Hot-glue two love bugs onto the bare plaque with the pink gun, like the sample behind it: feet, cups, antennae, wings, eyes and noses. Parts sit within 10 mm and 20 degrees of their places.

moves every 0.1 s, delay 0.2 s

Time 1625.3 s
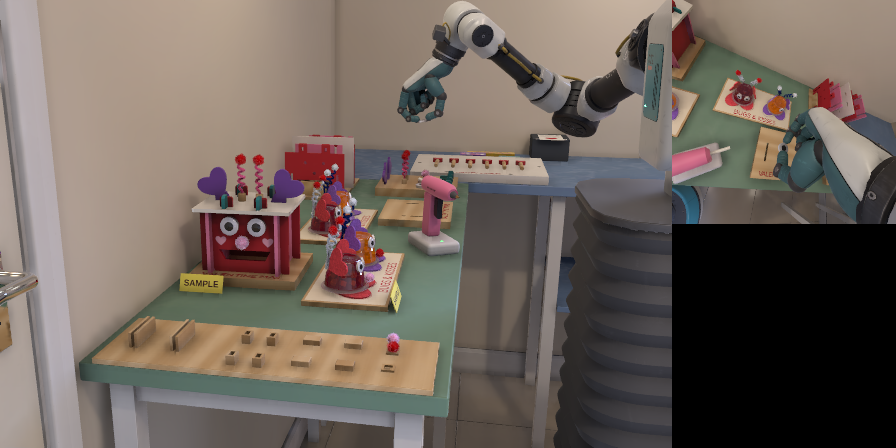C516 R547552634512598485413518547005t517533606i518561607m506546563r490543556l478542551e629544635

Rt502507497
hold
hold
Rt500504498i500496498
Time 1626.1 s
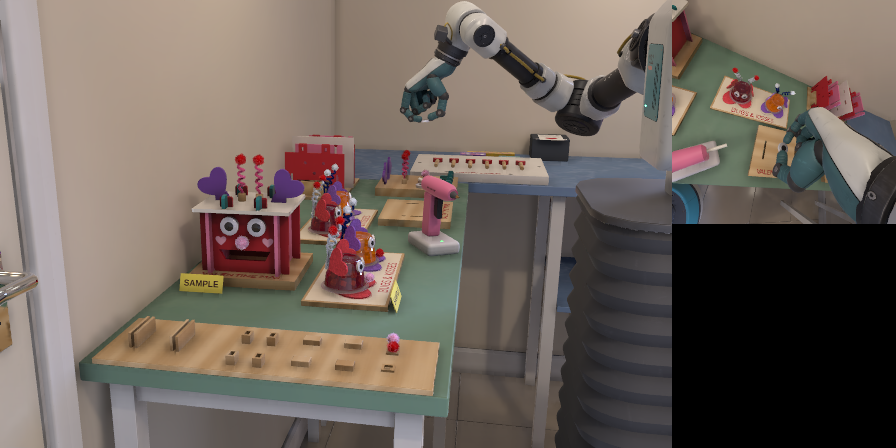C516 R548552634512598485414518547005t518533606i518561607m506546563r490543556l478542551e632544636

R492524493502488503500
R488542491502480504500
R486551489502476505500
R484558487503473506500t501506497i501495498
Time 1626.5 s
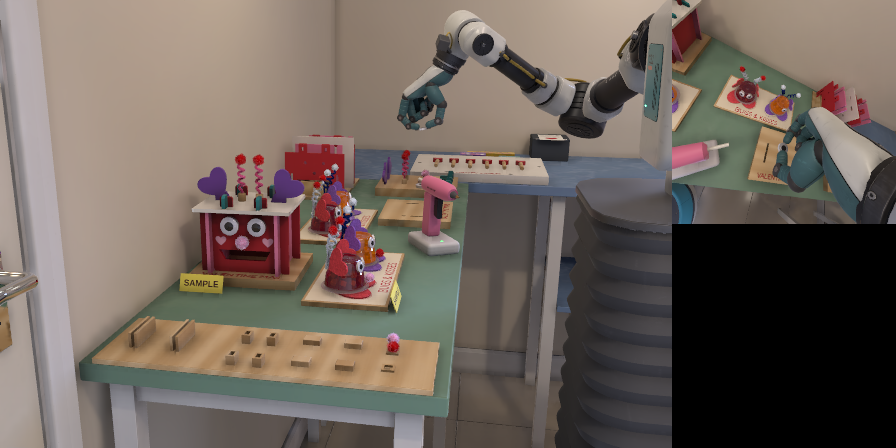C516 R545560633511599488408515536005t518533606i518561607m506546563r490543556l478542551e634547635

R483558486503472507500
R483559486504471507500i501494497
R483559487504472506500
R485558487504473506500
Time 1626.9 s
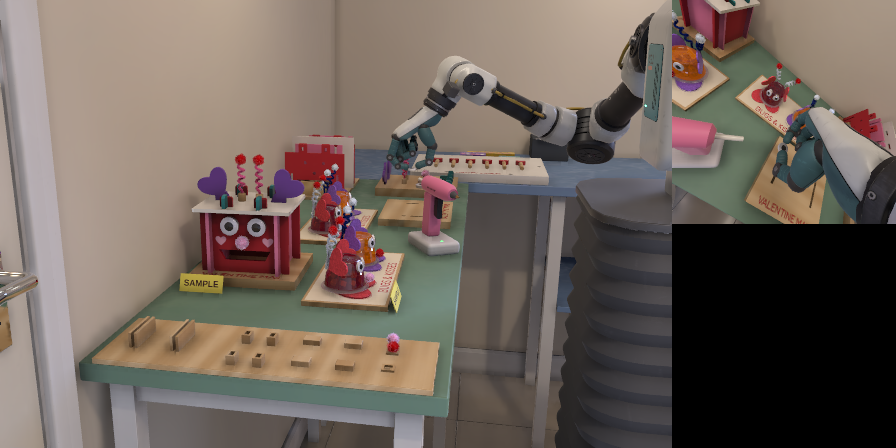C516 R539583629506600495400506500005t518533606i518561608m506546563r490543556l478542551e635561626

R486552489503476506500t500507497
R491544492502483504500
R496534496
R500522498501498501500
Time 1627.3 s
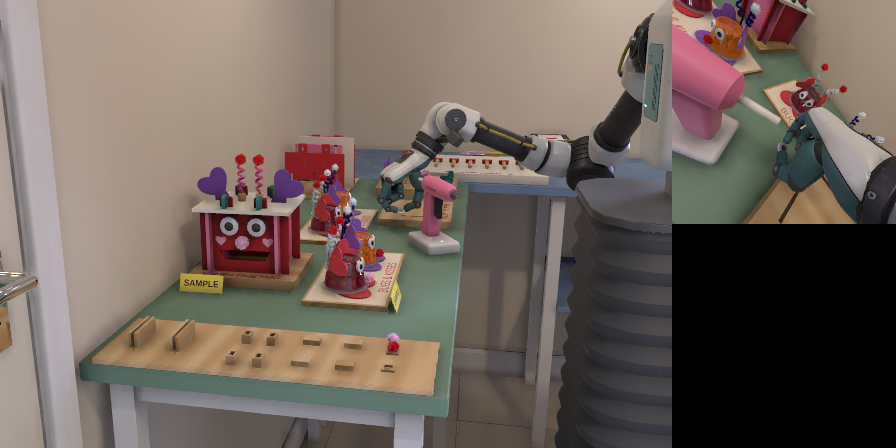C516 R534602625501600499404501472005t518533606i518561608m506546563r490543556l478542551e632571617

R501513499
R501505499
Rt500505498i501495498
Rt500503499i501497499
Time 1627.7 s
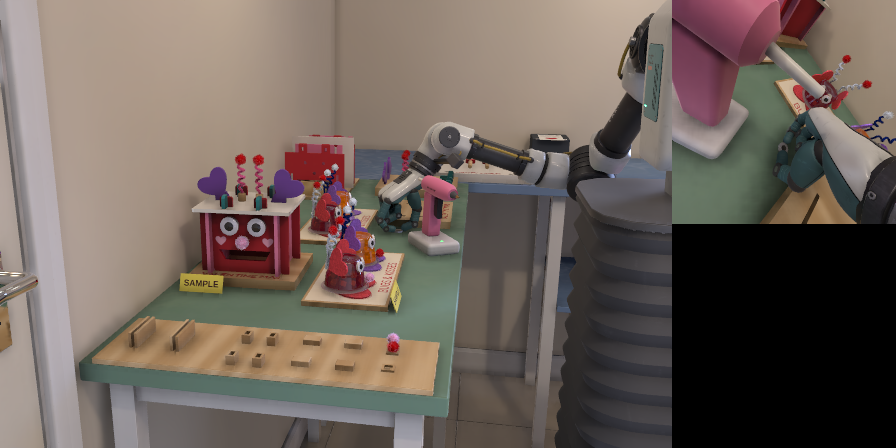C516 R533611625500600500405500468005t518533606i518561608m506546563r490543556l478542551e631575612

Rm500499501r500499501l501499501
Rm500499502r500499502l501499502
Rm500499503r500499502l501499502
Rr500500502
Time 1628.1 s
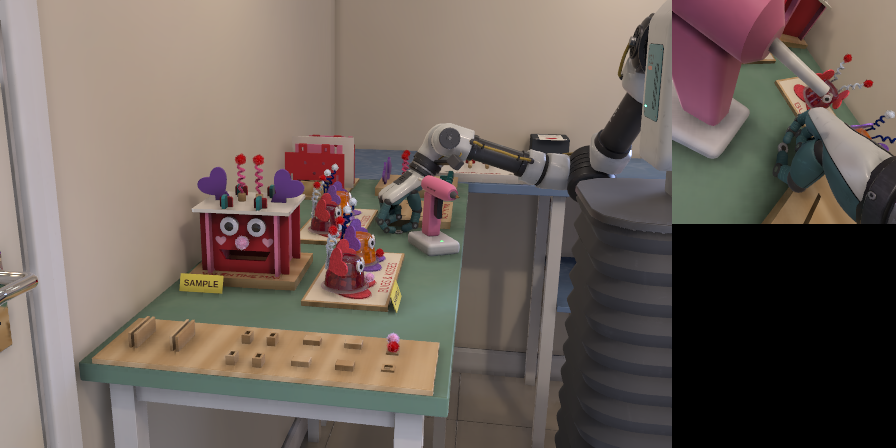C516 R533611625500600500405500468005t518533606i518561608m506545564r490542557l478541551e631575612

R501498499
hold
hold
hold
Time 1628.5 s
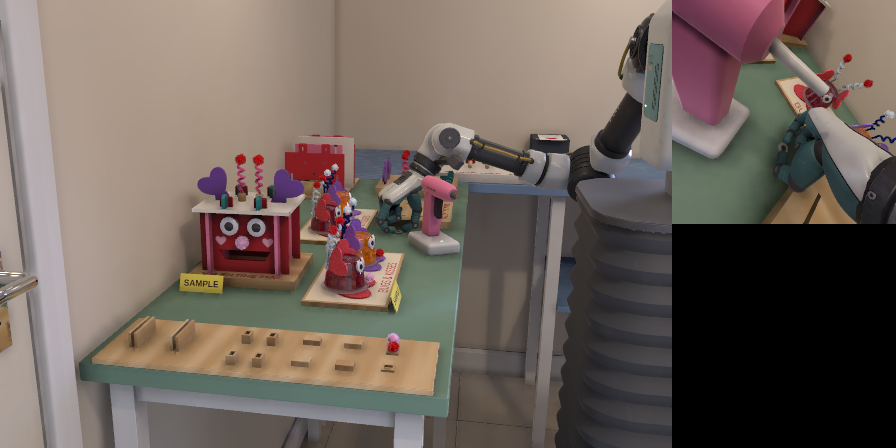C516 R534611625500600500405500468005t518533606i519561608m506544566r490542559l479540553e631575612

Rt500502499i500499499
Rt500499500i500499500
Rt500498500i500502500
Rt500495500i500505500
Rt499493500i499507500m500500502r500499502l500500502
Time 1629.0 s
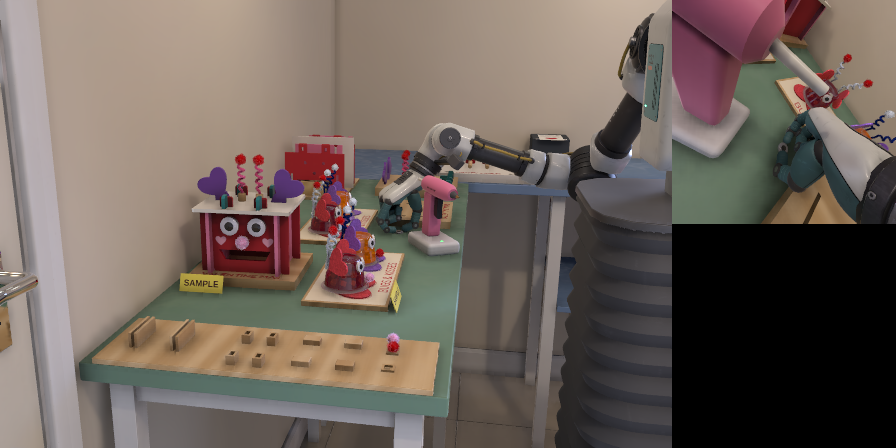C516 R534611625500600500405500468005t518533606i518561608m506544566r490542559l479540553e631575612

Rm500499505r500498503
Rm500500506r500499504
Rt500499500m500500505r500499504l500500502
R500491499m500500503r500500502
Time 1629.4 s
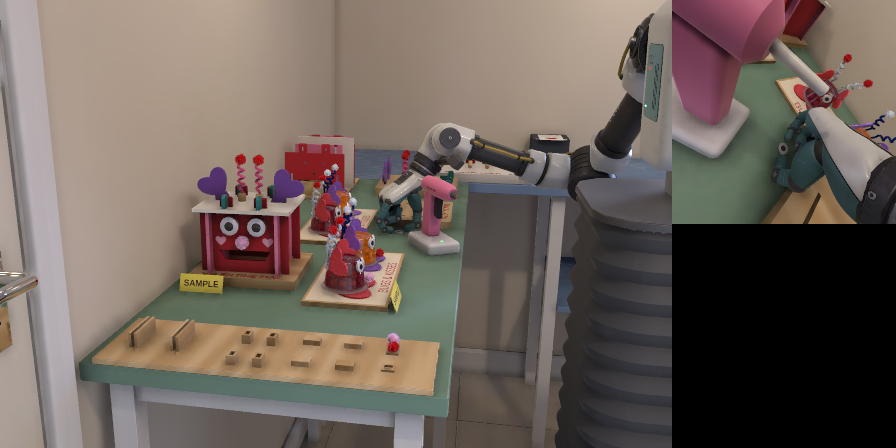C516 R534611625500600500405500468014t517526606i518568608m506544568r490541561l478540555e631575612

R500477499r500500502l500500502
R500467500m500500501r500500502
R501466500l500500502
R501475499
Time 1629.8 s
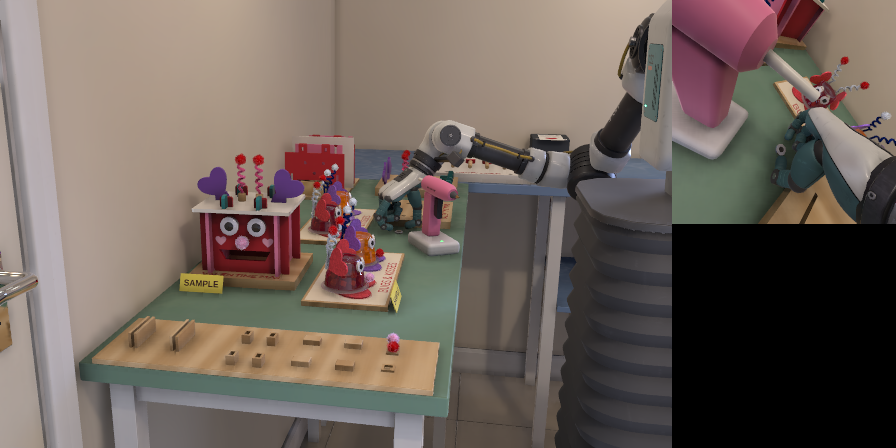C516 R534606625500600500405500468015t517526606i517568608m506544574r490540565l478540557e631573614

hold
R500495498l501499501
hold
hold
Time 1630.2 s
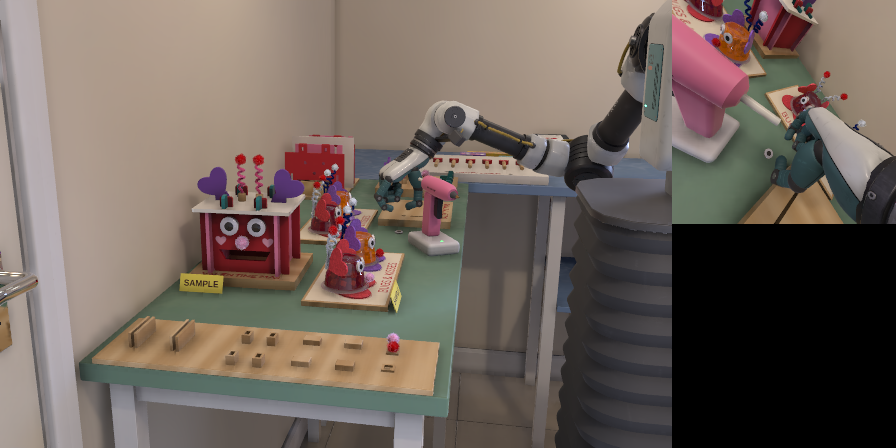C516 R534598625500600500405500468015t517526606i517568608m506544574r490540566l478540559e631571617

hold
Rt501497504i499504506m500500504r500500501
Rt501488513i499515515m499501520r500498512l501498506
Rt500475517i501529516m498528544r499508537l501500526
Rt498469512i503531508m498554544r495543553l497524545
Rt499476504i505519501m499552527r498568539l491558538
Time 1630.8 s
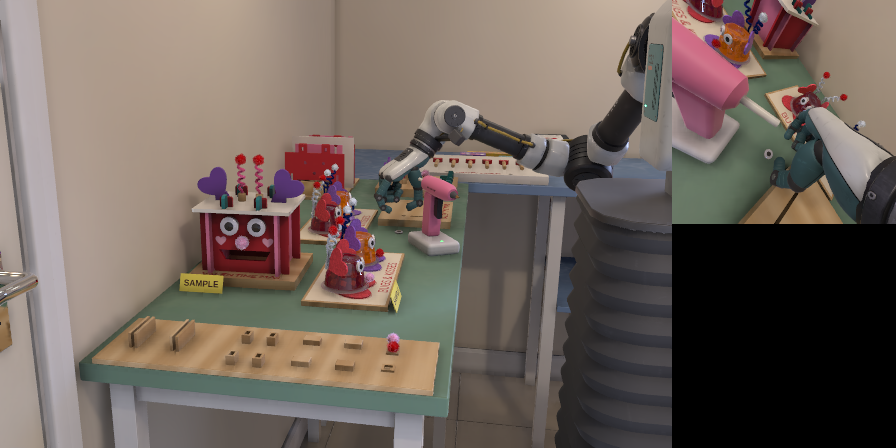C516 R534598625500600500405500468022t518521612i516575616m506543581r490539570l479539561e631571617

Rt498488499i503507499m500536506r499556515l492561515
Rt499495499m500516500r501523500l496536497
Rr500508498l501513495
Rl501506497
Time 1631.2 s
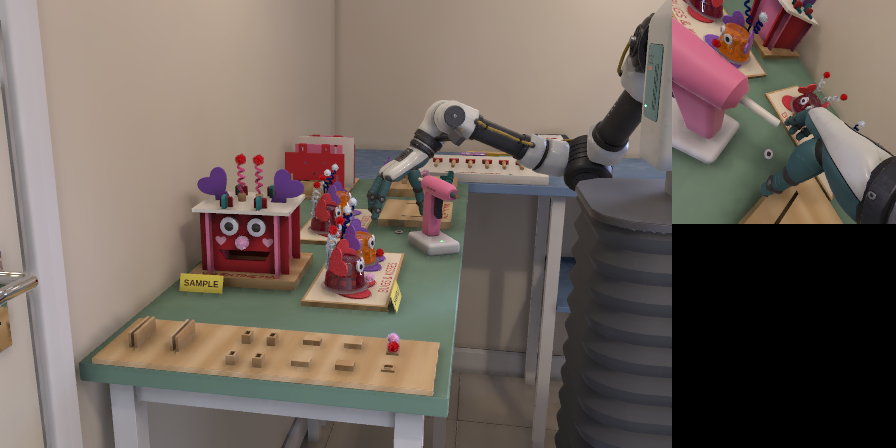C516 R534598625500600500405500468096t516490624i521605624m504599626r487599623l472589609e631571617

R501498499499500500500l500505498
R503496497492501499500r500501500
R506495495483503498500
R509492492473505497500
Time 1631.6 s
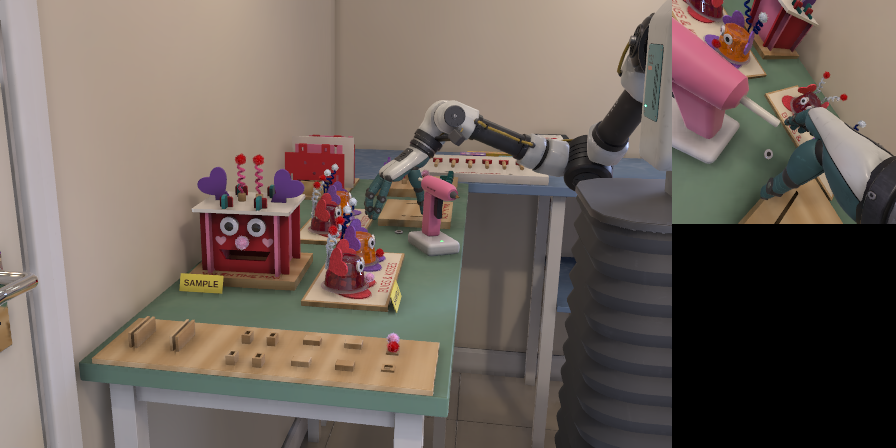C516 R534598625500600500405500468096t515488623i521605624m504606626r487607621l472604603e631571617

R511490490466506496500
R512489488462507496500
R513489488461508495500
R513491488461508495500
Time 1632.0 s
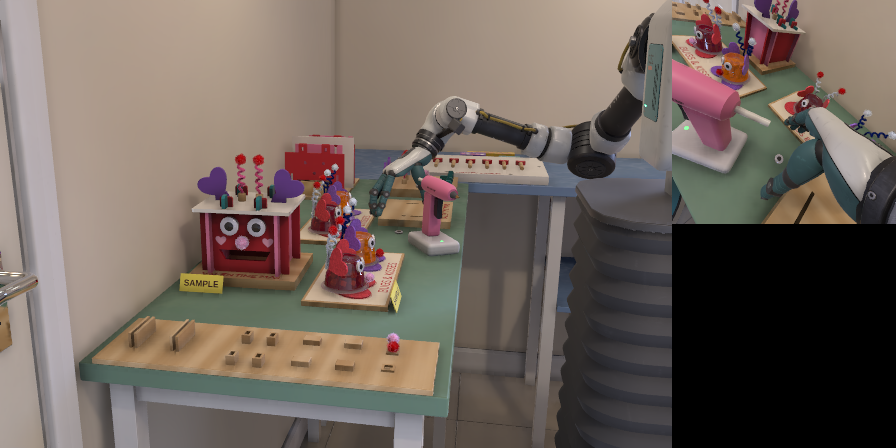C516 R537596620503593464403494475096t515488623i521605624m504606626r487607622l472603603e636561627

R513491487461507496500
R513492486460507496500
R513491485461507496500
R513492485462507495500
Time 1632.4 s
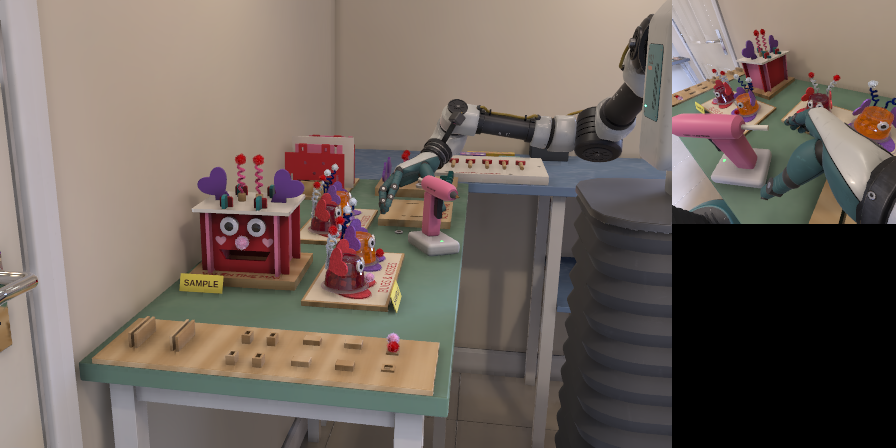C516 R542592614502563423401491489096t515488623i521605624m504606626r487607622l472603603e640556630

R512493485465507496500
R510495487471505497500
R507496491480504498500
R503497495489502499500
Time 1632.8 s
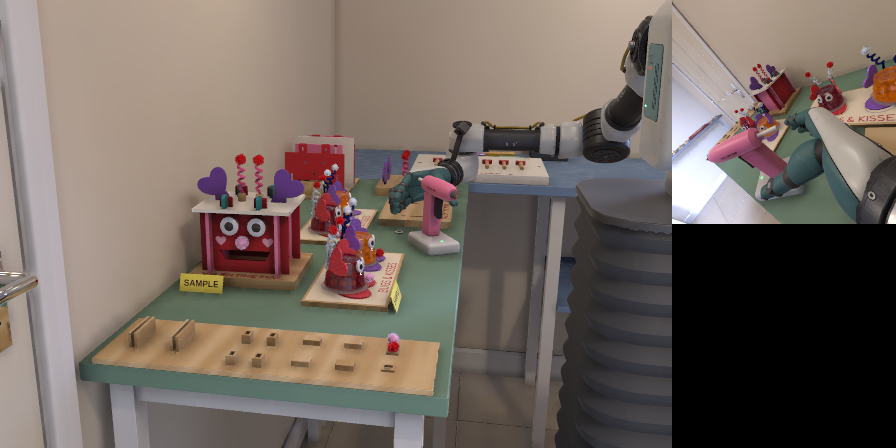C516 R546588609498526403400494501096t515488623i521605624m504606626r487607622l472603603e643558629

hold
hold
hold
R500502485t500510501i500489501m500489499r500488500l500491504
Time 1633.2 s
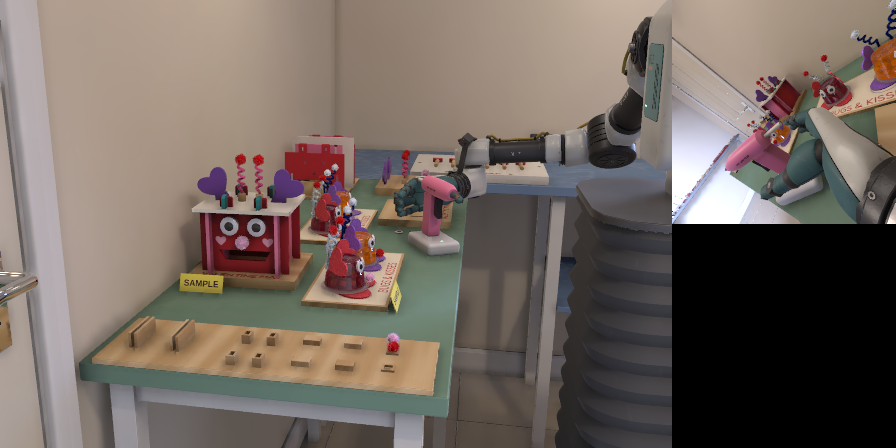C516 R547587607494507400400497506096t515488623i521605624m504606626r487607622l472603603e645560627

R500504472
R500506461t499508501i500494500m500489500r500489500l500495502
R499504461t499506500i500497499l500501500
R498503463t500510501i500496500
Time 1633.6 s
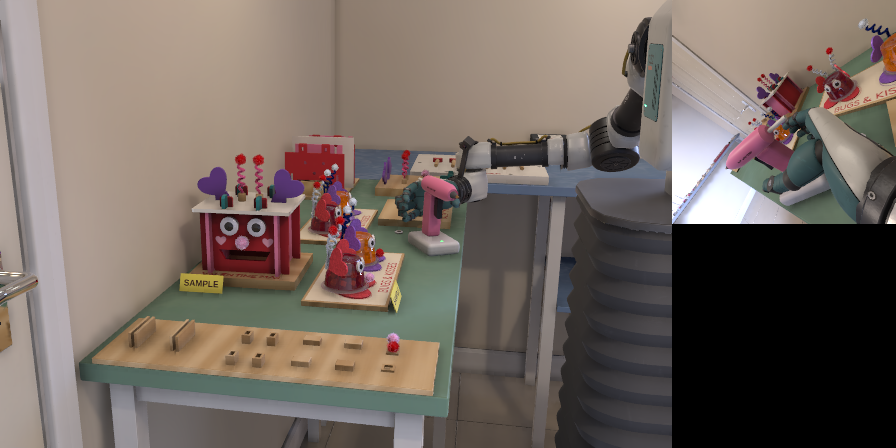C516 R547588599494507400400497505082t515497624i521595625m504595625r487595622l473591608e647562625

R497501467500501500500t500503500i500498500
R498500475
R499500483
R500499491
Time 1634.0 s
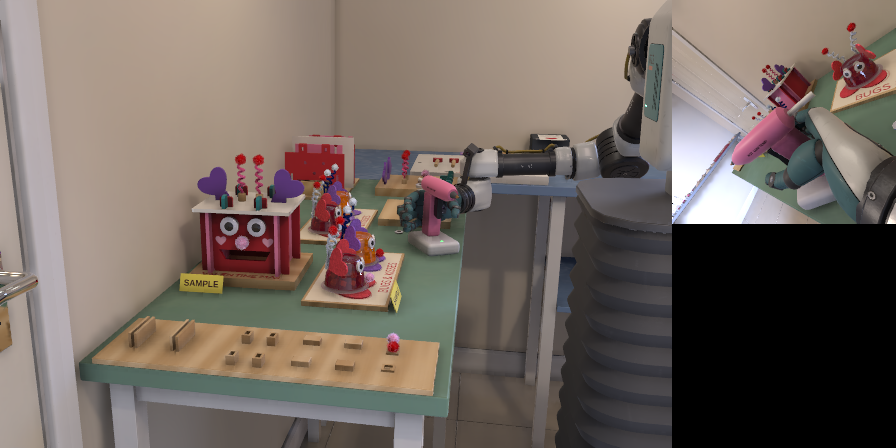C516 R547590587494506400400497506074t515503625i521592625m504592625r487593622l472594607e650567621

Rt500499500
hold
hold
R500499499t501505500i500493500m500493500r500493500l500494502
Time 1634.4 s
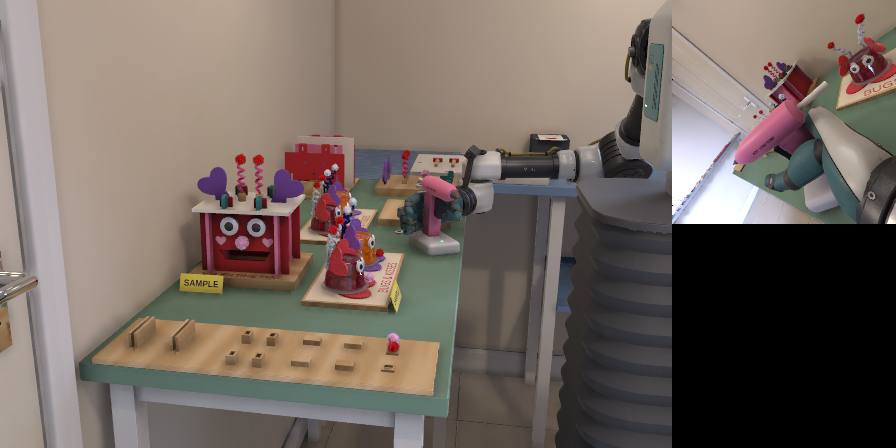C516 R547590585493507400400497506076t515501624i521592625m504592625r487593622l472594607e650568620

Ri501483500m500486500r500483500l496492503
Ri503492502m498492503r497488502l497483504
Ri502492502m499492503r498483498l498483503
Ri501492501m499491502r500483496l500483502
Ri500491501m500488500r502483496l501484500
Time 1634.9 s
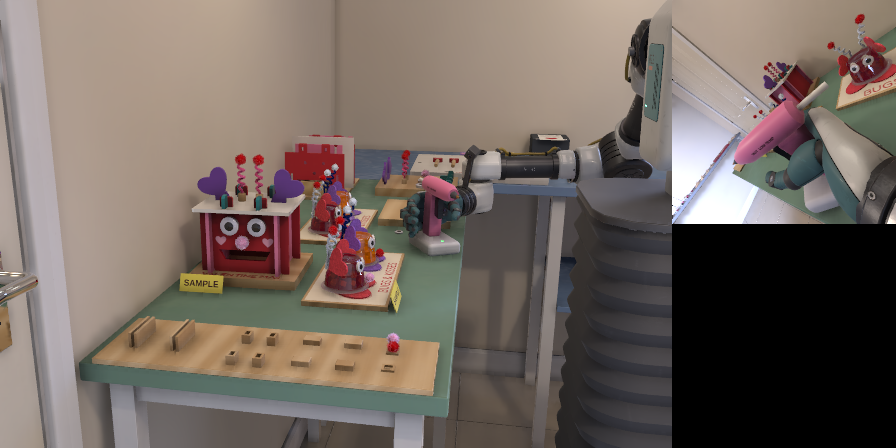C516 R547590585494507400400497506060t516506624i523581627m503582627r486579623l469581611e650568620

Ri499491500m501488499r502484494l502484499
Ri499490500m501487499r502485493l504485497
Ri499489499m501488498r502486492l506486496
Ri499488498m500489497r502487491l507487495
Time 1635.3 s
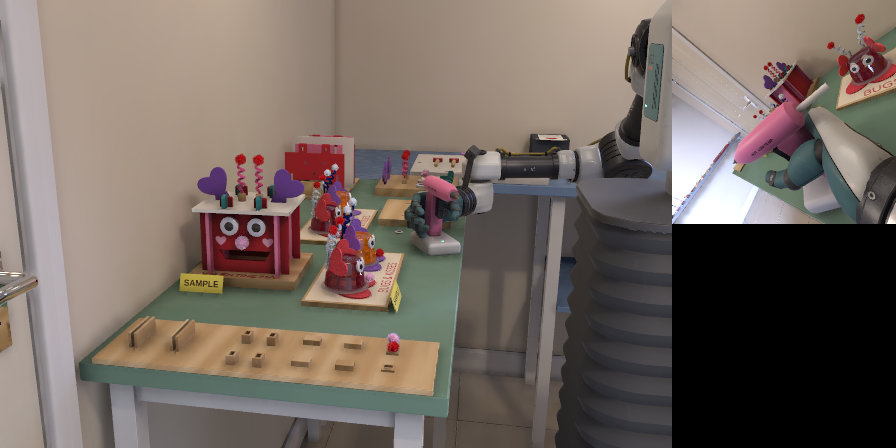C516 R547590585494507400400497506047t516506624i522570628m503567628r487556616l470559612e650568620

Ri499490498m500493498r502488490l507488494
Rr502489489l506488493
Rr501490489l505488492
Rt502513500i500493496m501488492r501492489l501500498
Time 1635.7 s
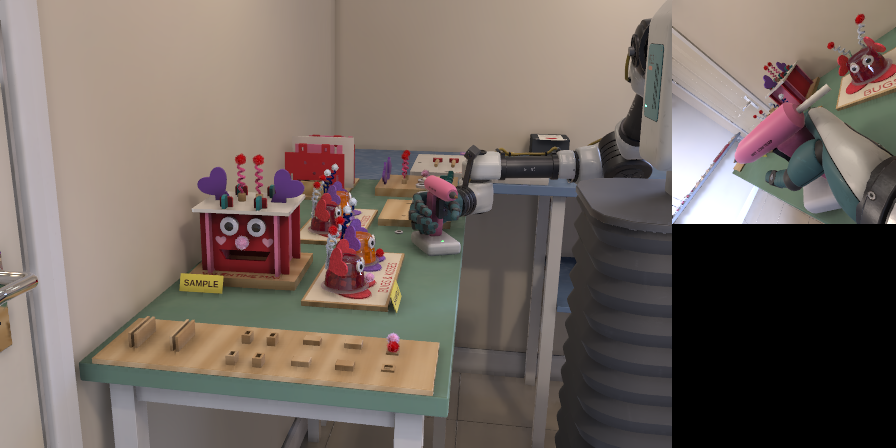C516 R547590585494507400400497506034t516506624i521556626m504555625r490539604l478542605e650568620

Ri500493496m501488492r501492488l503496495
Rt501512500i500493496m501490493r501493487l504495494
Rt500510500i499494496m501495494r501494488l504494493
Ri499495496m500497495r500497491l504496494
